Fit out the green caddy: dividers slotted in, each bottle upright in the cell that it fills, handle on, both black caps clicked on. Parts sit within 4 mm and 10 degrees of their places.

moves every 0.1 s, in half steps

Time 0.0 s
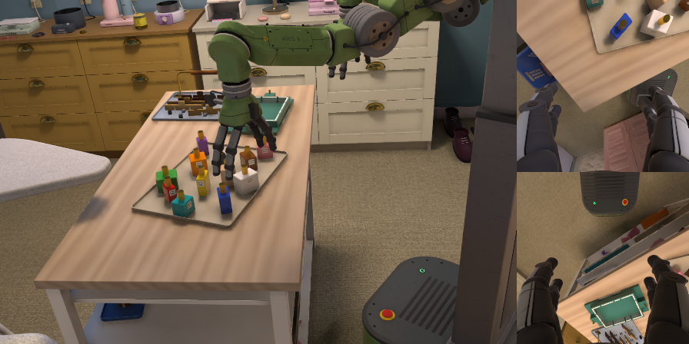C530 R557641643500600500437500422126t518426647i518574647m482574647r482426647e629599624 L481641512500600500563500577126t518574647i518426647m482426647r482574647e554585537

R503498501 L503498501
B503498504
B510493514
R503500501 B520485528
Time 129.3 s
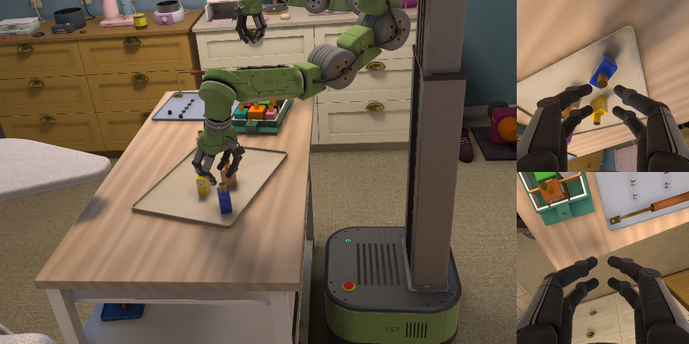C530 R482642746500600500411500546014t518485646i518515647m482515646r482485646e543601705 L460668544484597520423501436030t518523646i518477646m482477646r482523647e536614570

L501498502
hold
L501500502
hold
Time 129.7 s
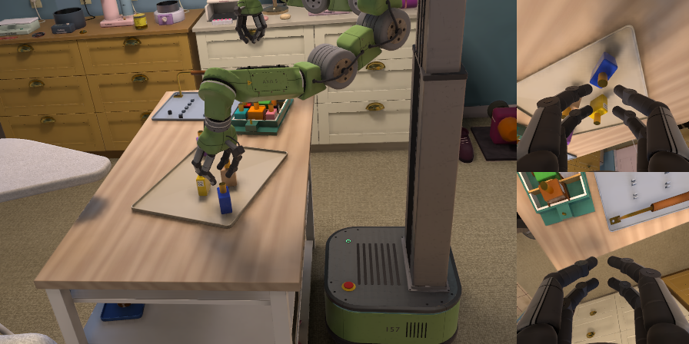C530 R482642746500600500411500546014t518485646i518515647m482515646r482485646e543601705 L460668544484597520423500436030t518523646i518477646m482477646r482523647e537614570

L501498502
hold
hold
L503512501t500495500i500505500m500505500r500495500
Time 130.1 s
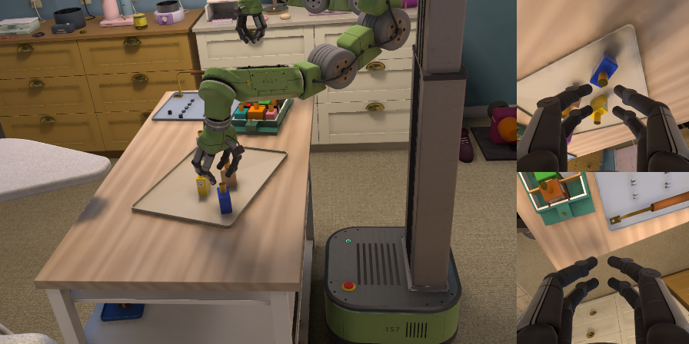C530 R482642746500600500411500546014t518485646i518515647m482515646r482485646e543601705 L459668544484597520423500436030t518523646i518477646m482477646r482523647e536614570

L503524501t500489500i500510500m500511500r500489500
L503534501t500489500i500511500m500512500r500488500
L502530499t500497499i500504499m500504499r500495499
L504522500t500494497i500511496m500510496r500490496
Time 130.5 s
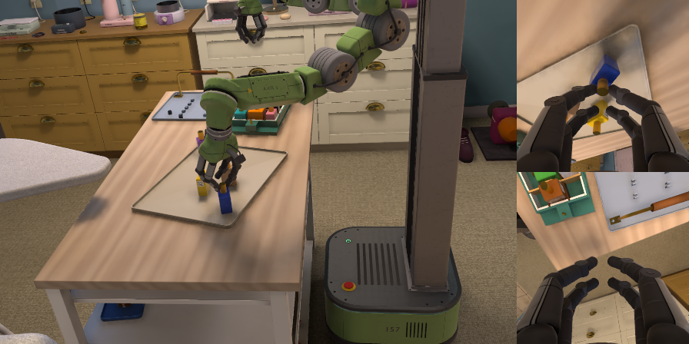C530 R482642746500600500411500546014t518485646i518515647m482515646r482485646e543601705 L460674545484597520423501436014t518514647i518484647m482487646r482513647e537616570

Lt500488494i500519492m500516492r500484492
Lt500485494i500521491m500519491r500481491
Lr500487493
L501494502t500485494i500520491r500487494
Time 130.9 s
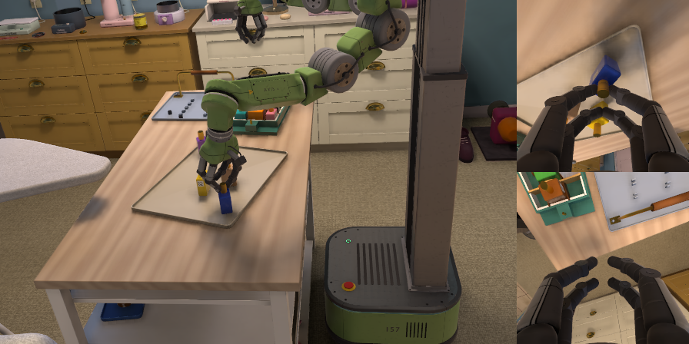C530 R482642746500600500411500546014t518485646i518515647m482515646r482485646e543601705 L460675545484597520423500436011t518513646i518487645m482494643r482505643e537617570

L501464506
L500428516498502501500i500521491
L498408540498504501500
L499412566500506500500
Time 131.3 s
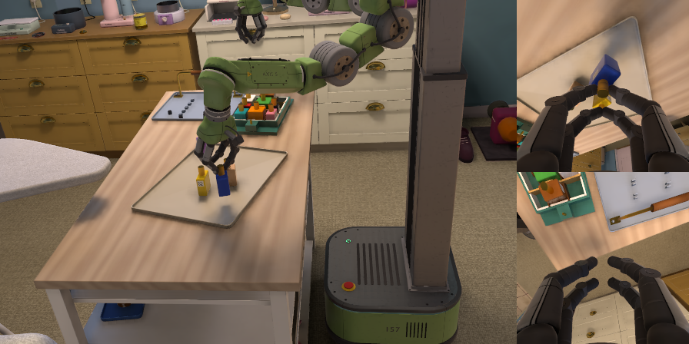C530 R482642746500600500411500546014t518485646i518515647m482515646r482485646e543601705 L459661550483597519422499437011t518513646i518486646m482494643r482505643e538613572

L497428587502508499500
L496446597502508499500
Re498498501 L494464598502508499500e503498526
L497476594502508499500
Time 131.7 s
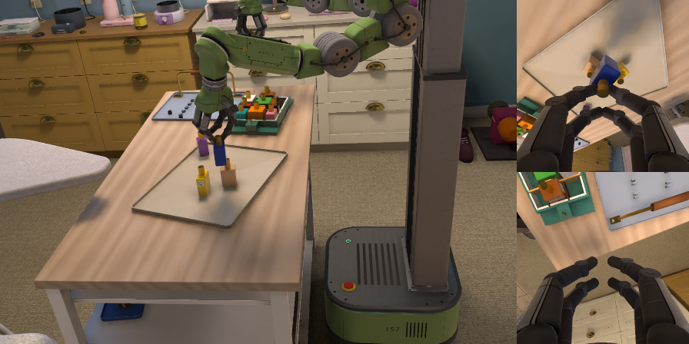C530 R482642746500600500411500546014t518485646i518515647m482515646r482485646e543601705 L458652569485597520419499441011t518513646i518486646m482494643r482505643e539609577

L498486596502508499500
L501486601502508499500
L502484607503510501500
L507484612503510501500
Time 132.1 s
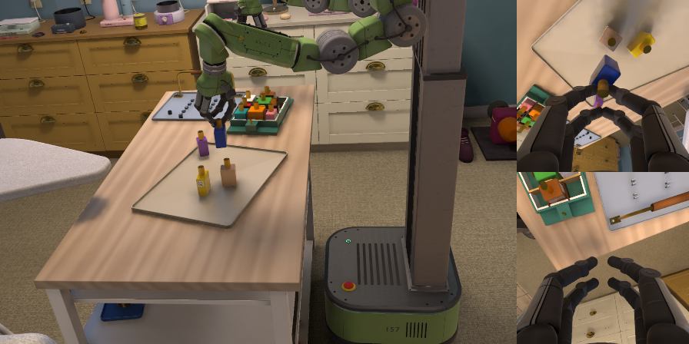C530 R482642746500600500411500546014t518485646i518515647m482515646r482485646e543601705 L458649590486597522416500446011t518513646i518486646m482494643r482505643e541609582

L510484612500510500500
L516486611500510500500
L520484611502510499500
L524484609503510501500
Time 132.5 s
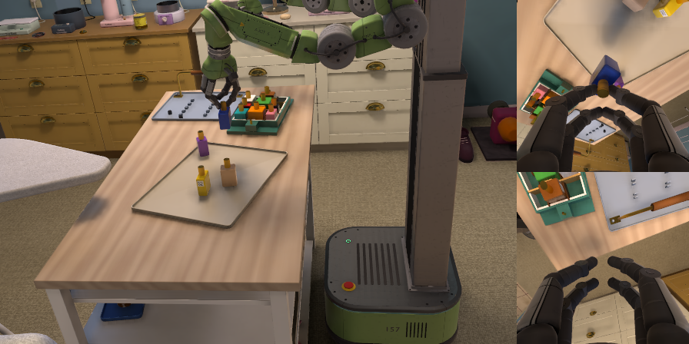C530 R482642746500600500411501546014t518485646i518515647m482515646r482485646e543601705 L461646613488597522412500452011t518513646i518486646m482494643r482505643e542608587

L528484608503510501500
L534484607502508499500
L541484606502508499500
L546484603502510499500
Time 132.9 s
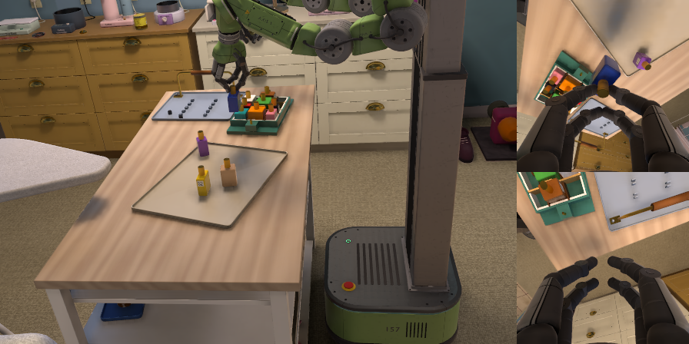C530 R482642746500600500411500546014t518485646i518515647m482515646r482485646e543601705 L466643633489597523410500457011t518513646i518486646m482494643r482505643e542606592

L551486600502510499500
L554484598502510499500
L560484595503510501500
L563484593501508502500
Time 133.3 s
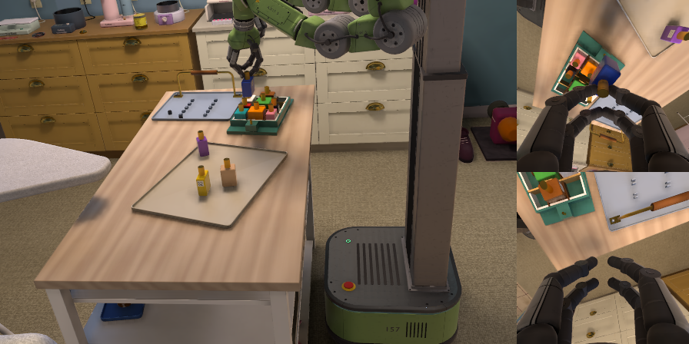C530 R482642746500600500411501546014t518485646i518515647m482515646r482485646e543601705 L479640656490597524407500464011t518513646i518486646m482494643r482505643e544604597

L566488589500508500500
L565492587502508499500
L561502585502508499500
L557516578502508499500
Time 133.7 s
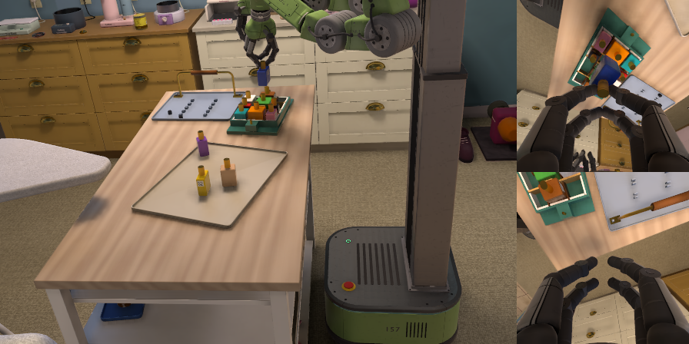C530 R482642747500600500411500546014t518485646i518515647m482515646r482485646e543601705 L491640675492597524405499469011t518513646i518486646m482494643r482505643e545603603

L550534566502508499500
L540550553502506499500
L528562537502504499500
L518566522
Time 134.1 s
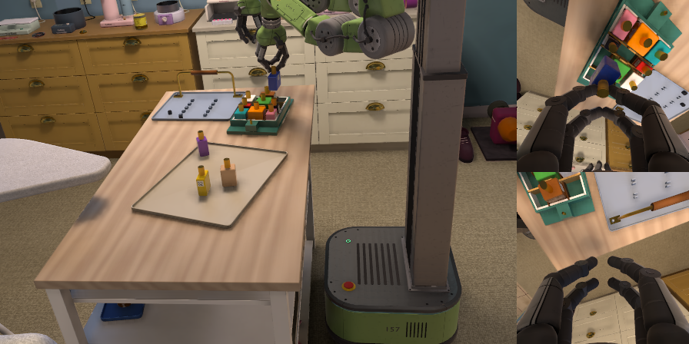C530 R482642747500600500411500546014t518485646i518515647m482515646r482485646e543601705 L498649685493597524404500472011t518513646i518486646m482494643r482505643e545606608

L509568508
L505558501
L503536498501502502500
hold
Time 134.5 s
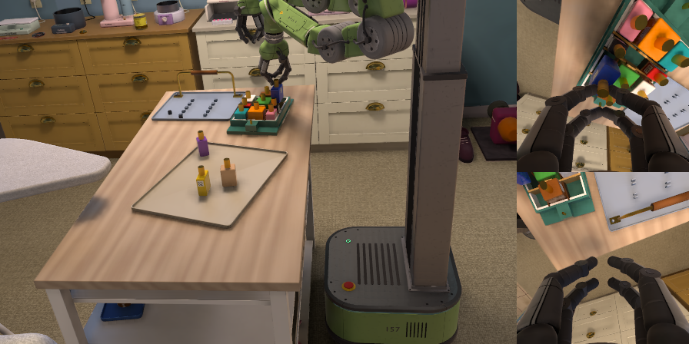C530 R482642746500600500411501546014t518485646i518515647m482515646r482485646e543601705 L499661687493597525404500473011t518513646i518486646m482494643r482505643e546611607

hold
hold
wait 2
L501498495
hold
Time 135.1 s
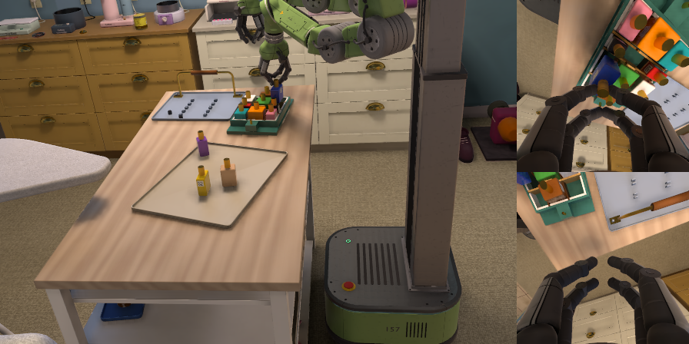C530 R482642747500600500411501546014t518485646i518515647m482515646r482485646e543601705 L499661686493597525404500473011t518513646i518486646m482494643r482505643e547611607

hold
hold
L501516497500496500500
L499536498502494499500
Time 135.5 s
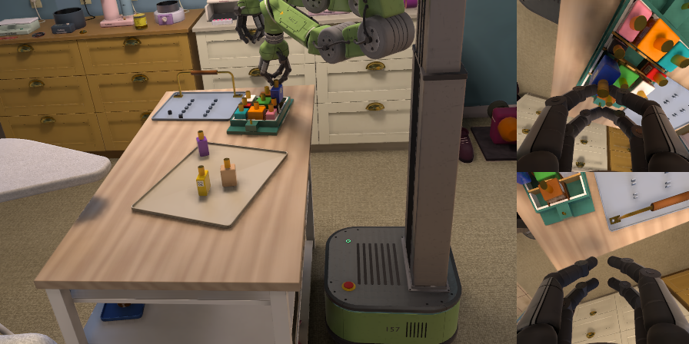C530 R482642746500600500411500546014t518485646i518515647m482515646r482485646e543601705 L499662686493597525404500472011t518513646i518486646m482494643r482505643e547612607

L500550500
L500550500
L502534499
hold
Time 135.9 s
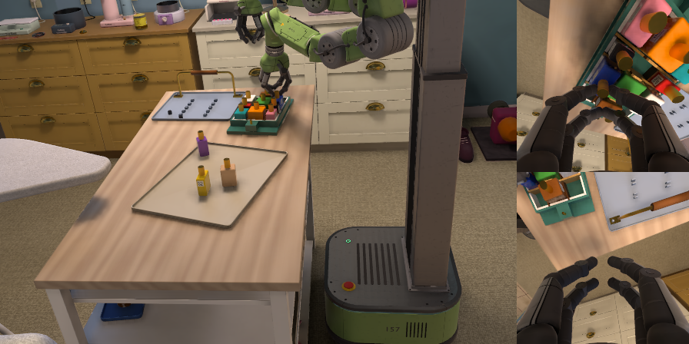C530 R482642747500600500411501546014t518485646i518515647m482515646r482485646e543601705 L499672686493597525404501471011t518513646i518486646m482494643r482505643e547615607

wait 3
Lt500489496i500516493m500510496r500490496
L501498497t500496499i500506498m500503499r500497499
Lt500501500i500499500m500499500r500501500
L502492496t500501500
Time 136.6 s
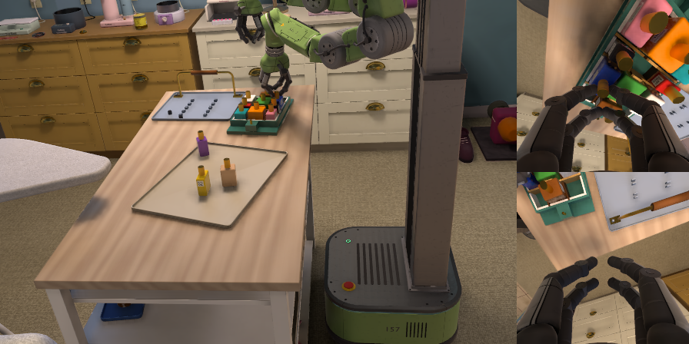C530 R482642747500600500411501546014t518485646i518515647m482515646r482485646e543601705 L499672686493596525404501471013t518514647i518485646m482493643r482506644e547615607

L503466498t500502500i500499500m500498500r500502500
L499442494t500502500i500498500m500498500r500502500
L479446468t500505500i500494500m500493501r500508501
L458470436503498501500t500507500i500493500m500489502r500512502
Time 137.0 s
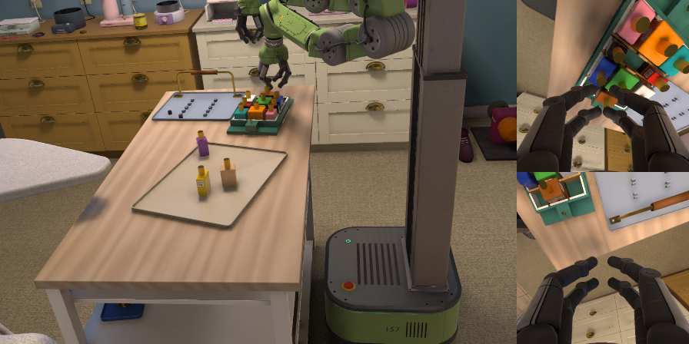C530 R482642747500600499411501546014t518485646i518515647m482515646r482485646e543601705 L497663684493596526404500471019t518517647i518483646m482490644r482509644e547613606

L443488413m500488502r500512502
L438496404504498502500m500491502r500509502
L442500411504498502500m500494501r500506501
L448500422504498502500t500501500i500499500m500497501
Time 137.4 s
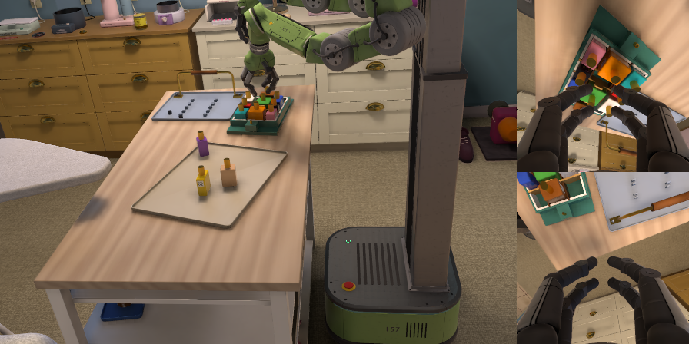C530 R482642746500600499411501546014t518485646i518515647m482515646r482485646e543601705 L487662668492596528405501470029t518523647i518477646m482479646r482521646e548614597

L446500418504498502500
L442502409504496502500
L442502400504496502500m500499500
L443502397504498502500
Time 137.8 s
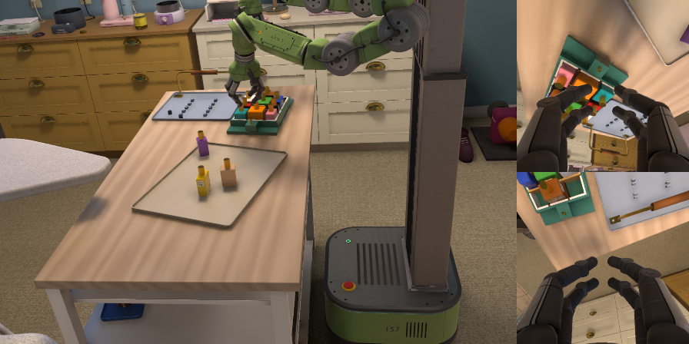C530 R482642747500600499411501546014t518485646i518515647m482515646r482485646e543601705 L474662649490594531405501468031t518523647i518477646m482477646r482523646e547615592

L443502394504498502500
L448502394504496502500
L451502392504496502500
L455502390504496502500
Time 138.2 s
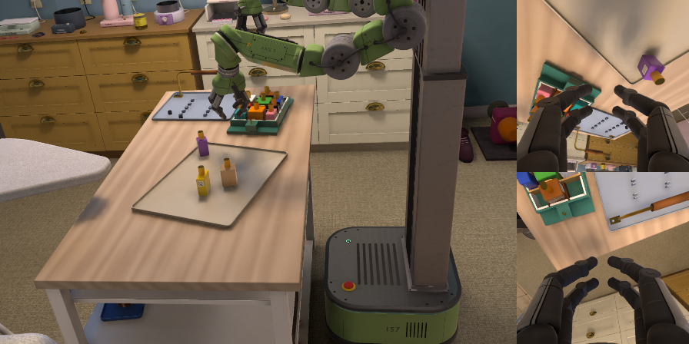C530 R482642746500600500411500546014t518485646i518515647m482515646r482485646e543601705 L463663627488593535406501466031t518523647i518477646m482476646r482523646e545615588

L456500389504498502500
L463502388504498502500
L466502386504496502500
L470502385504496502500
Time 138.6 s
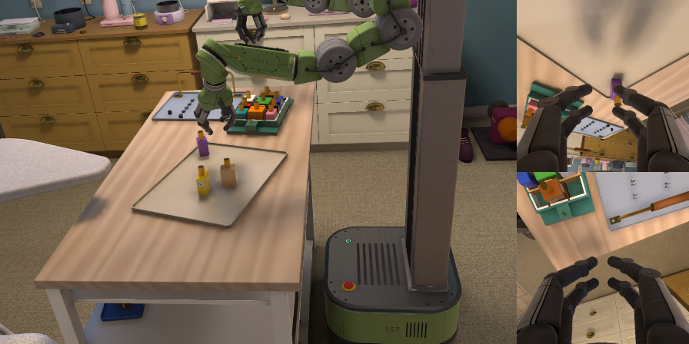C530 R482642746500600500411500546014t518485646i518515647m482515646r482485646e543601705 L454664604486592538407501465031t518524647i518477646m482476646r482523646e540615584

L471502387504496502500
L474502388504498502500
L477502393502498503500
L479504399502496503500
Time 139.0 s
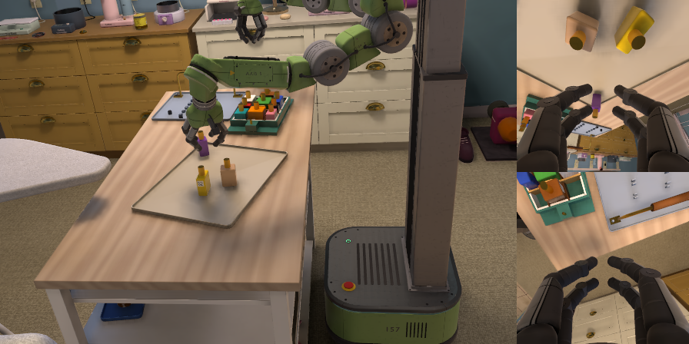C530 R482642746500600500411500546014t518485646i518515647m482515646r482485646e543601705 L449664584485590541407501463031t518524647i518477646m482476646r482523646e533614576

L482510413
L485512430501498502500
L491508461
L498502485
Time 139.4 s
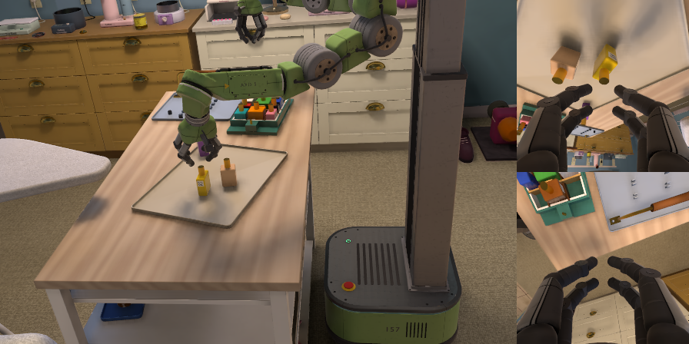C530 R482642746500600500411500546014t518485646i518515647m482515646r482485646e543601705 L445666567483589542408500462031t518524647i518477646m482476646r482523646e527613570

hold
hold
hold
hold
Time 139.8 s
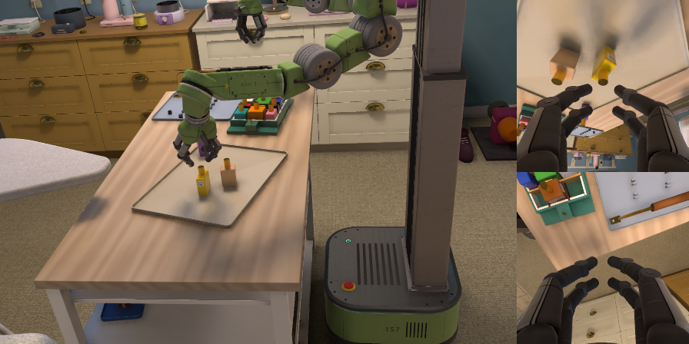C530 R482642746500600500411500546014t518485646i518515647m482515646r482485646e543601705 L445666567483589542408500462031t518524647i518477646m482476646r482523646e528613570

L501500502
hold
hold
L503498501
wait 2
L503510501t500494500i500505500m500505500r500495500
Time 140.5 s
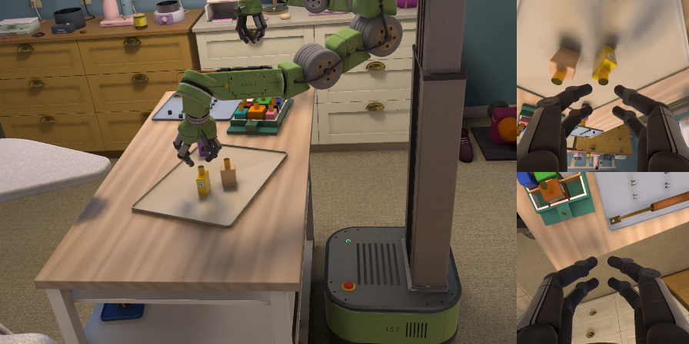C530 R482642746500600500411500546014t518485646i518515647m482515646r482485646e543601705 L445666567483589541408500462031t518524647i518477646m482476646r482523646e528613571

L503524501503500501500t500489500i500511500m500510500r500490500
L503532501t500489500i500512500m500511500r500489500
L502532499t500498499i500503499m500503499r500497499
L502520499t500493497i500510496m500510496r500491496
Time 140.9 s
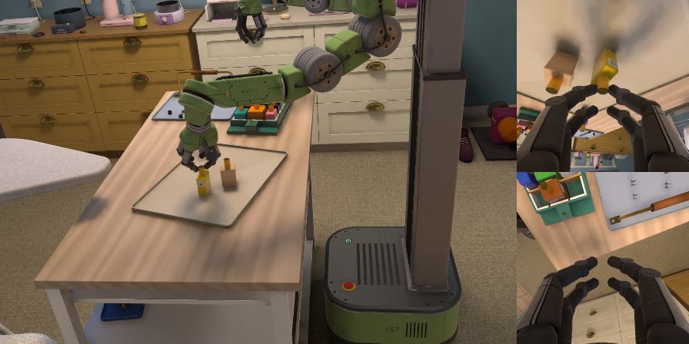C530 R482642746500600500411500546014t518485646i518515647m482515646r482485646e543601705 L445671568483589543408500462013t518514647i518485647m482485646r482514646e528616570

Lt500487494i500518492m500516493r500484493
L502498499t500484493i500521490m500520491r500480491
Lm500514494r500486494
Lt500485493i500522490r500488494
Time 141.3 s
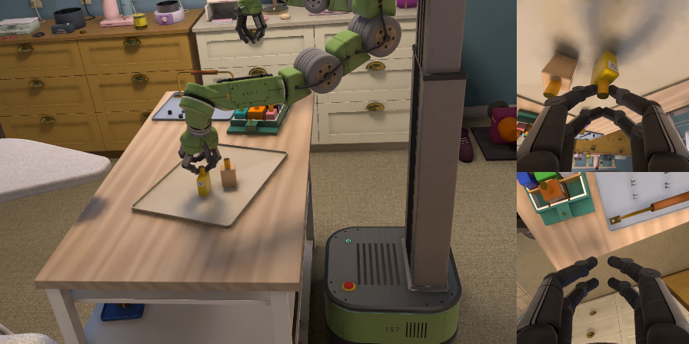C530 R482642746500600500411500546014t518485646i518515647m482515646r482485646e543601705 L446673567483589542408500462011t518513646i518486646m482494643r482506642e528616570

hold
L500482512500496500500m500512494
L498450533500488500500
L498432561500480500500
L498434589500472500500
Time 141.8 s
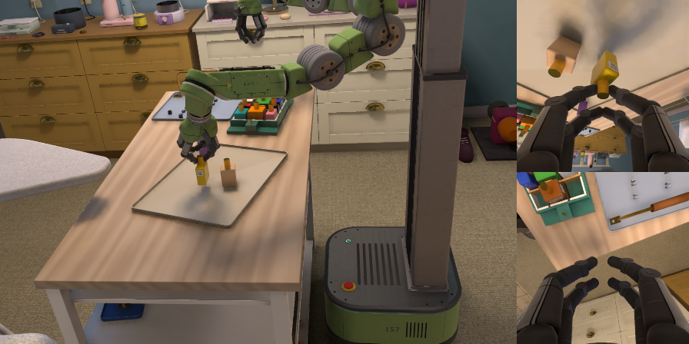C530 R481642746500600500411501546014t518485646i518515647m482515646r482485646e543601705 L445666573479589541411500455011t518513646i518486646m482494643r482506642e531614574

L497448603500466500500
L496460604500464500500
L495468602502464499500
L498474600502466499500
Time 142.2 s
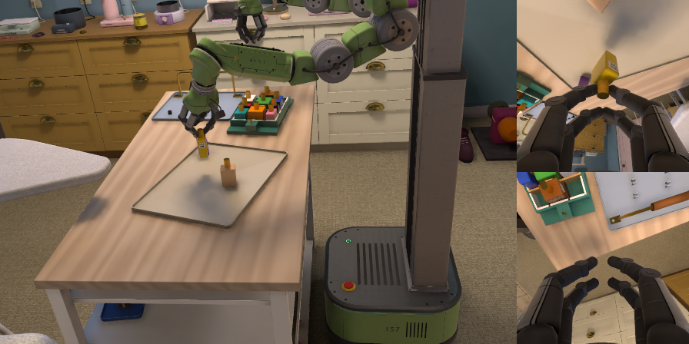C530 R482642746500600500411501546014t518485646i518515647m482515646r482485646e543601705 L443657594470589534425500434011t518513646i518486646m482494643r482506642e538614582

L502474603503464501500
L509472608501462502500
L519470612501460502500
L527470611500458500500
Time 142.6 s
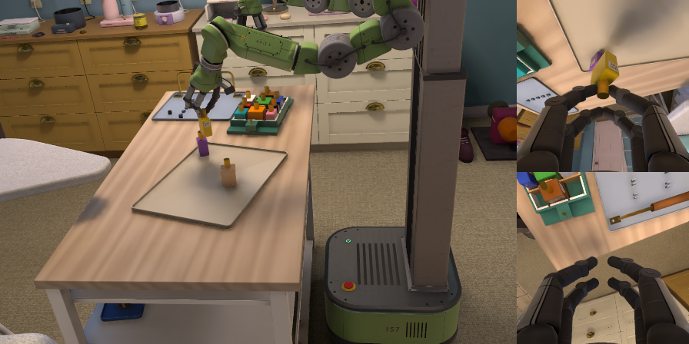C530 R482642746500600500411501546014t518485646i518515647m482515646r482485646e543601705 L444652613463589526442499418011t518513646i518486646m482494643r482506642e542613588

L534470607502458499500
L541470603502460499500
L553470599502460499500
L562470598503458501500
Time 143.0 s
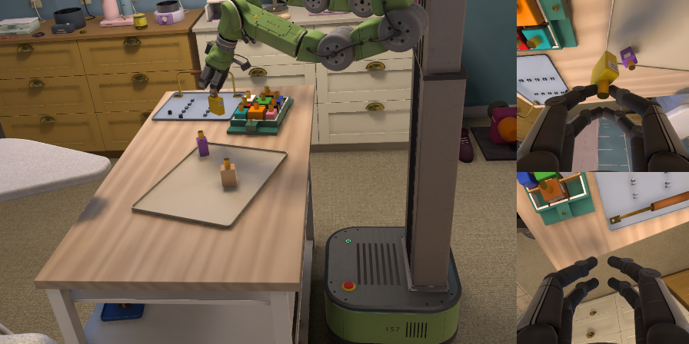C530 R482642746500600500411501546014t518485646i518515647m482515646r482485646e543601705 L452646638456589513471499404011t518513646i518486646m482494643r482506642e545610594

L570470593503458501500
L577472589502460499500
L581478585502460499500
L579488581502462499500
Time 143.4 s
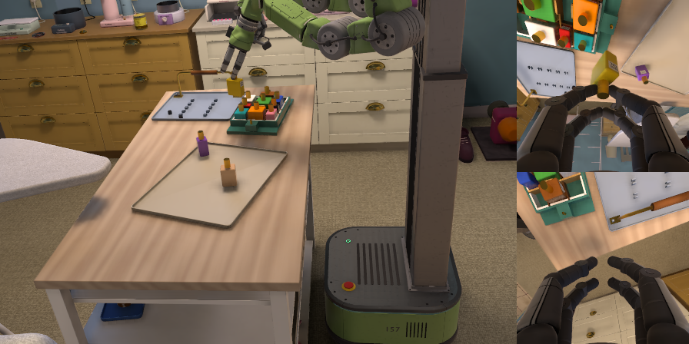C530 R482642746500600500411500546014t518485646i518515647m482515646r482485646e543601705 L467640656454589500500500400011t518513646i518486646m482494643r482506642e546606602

L574506575502464499500
L564526567502468499500
L551548552501474497500
L535564533502484499500
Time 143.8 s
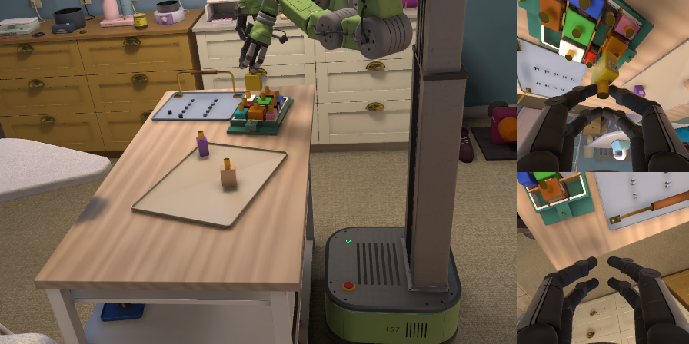C530 R482642747500600500411500546014t518485646i518515647m482515646r482485646e543601705 L480645670455589489523500403011t518513646i518486646m482494643r482506642e546603611

L522572517502490499500
L510570506
L505550501
L503526498
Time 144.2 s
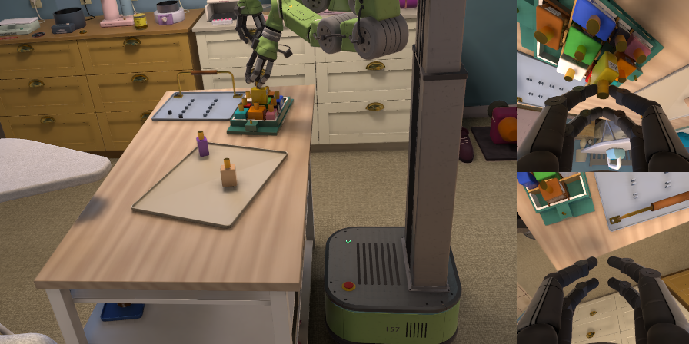C530 R482642746500600500411500546014t518485646i518515647m482515646r482485646e543601705 L482659673456589487527500404011t518513646i518486646m482494643r482506642e547607613

hold
hold
hold
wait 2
L501498495
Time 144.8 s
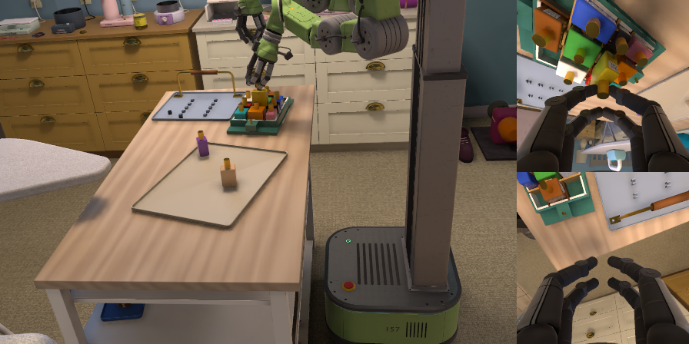C530 R482642747500600500411501546014t518485646i518515647m482515646r482485646e543601705 L482660673456589488527500404011t518513646i518486646m482494643r482506642e547607613

hold
Le497540506
hold
hold
L499508498500496500500
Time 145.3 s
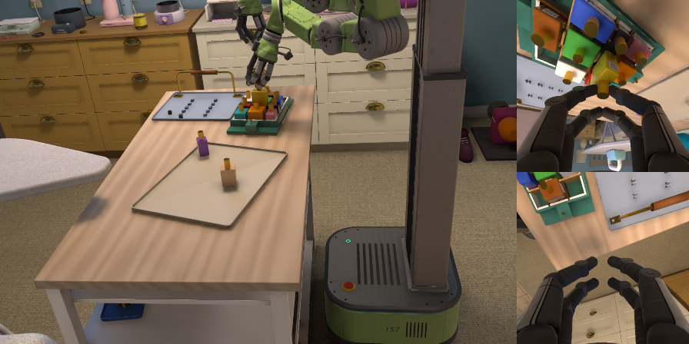C530 R482642747500600500411501546014t518485646i518515647m482515646r482485646e543601705 L482660673456589488527500404011t518513646i518486646m482494643r482506642e547608612

L498518497500494500500
L500530496500494500500
L501538497
L501540497
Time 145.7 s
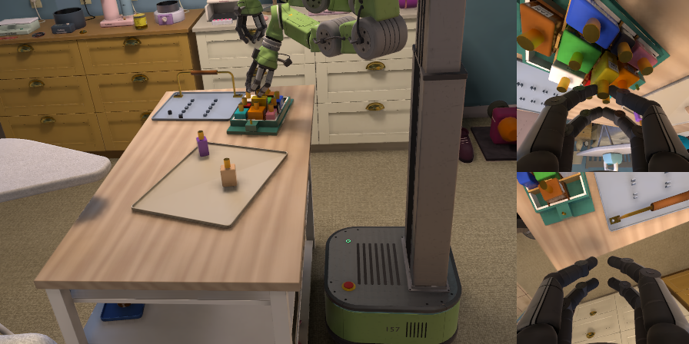C530 R482642747500600500411501546014t518485646i518515647m482515646r482485646e543601705 L482665673456589486530500405011t518513646i518486646m482494643r482506642e546609613

L502536496
L502522496
hold
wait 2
L502498499t500492497i500511496m500506497r500494497
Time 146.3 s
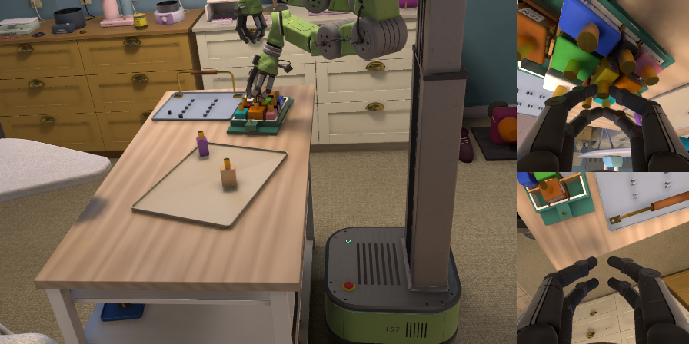C530 R482642746500600500411500546014t518485646i518515647m482515646r482485646e543601705 L482671672456589486530500405011t518513646i518486645m482494643r482506642e546611613

Lt500499500i500501500m500501500r500499500
Lt500501500i500499500m500499500r500501500
L501492497t500502500i500499500m500498500r500501500
L501466497i500498500m500498500r500502500
L499442494500502500500t500502500i500498500m500498500r500503500
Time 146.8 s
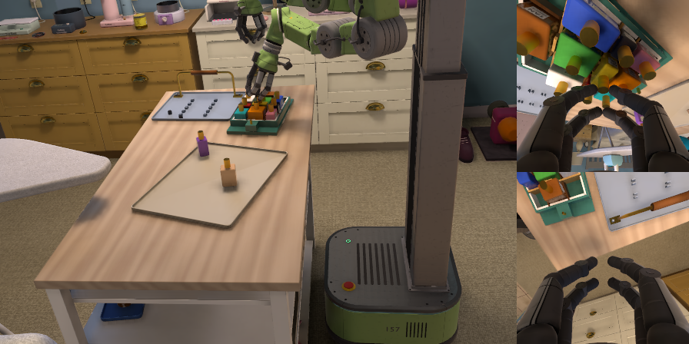C530 R482642747500600500411501546014t518485646i518515647m482515646r482485646e543601705 L482666672456589486530500405016t518516646i518484646m482492643r482508643e546610613

L480448474501512497500t500507500i500493500m500490502r500510502
L460470447501524497500m500488502r500512502
L443490426501534495500m500488503r500511503
L437498423501536495500m500492502r500508502
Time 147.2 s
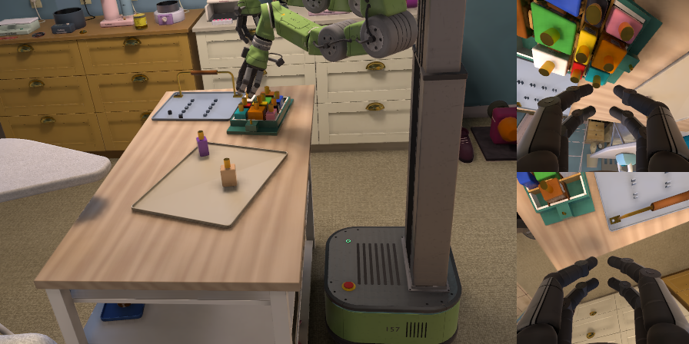C530 R482642746500600499411501546014t518485646i518515647m482515646r482485646e543601705 L473661662458591495512500401029t518523646i518478646m482480646r482520645e547610605

L441500430500534496500
L448502435498532497500t500501500i500499500
L451502431498532497500
L450504422500534496500m500499500
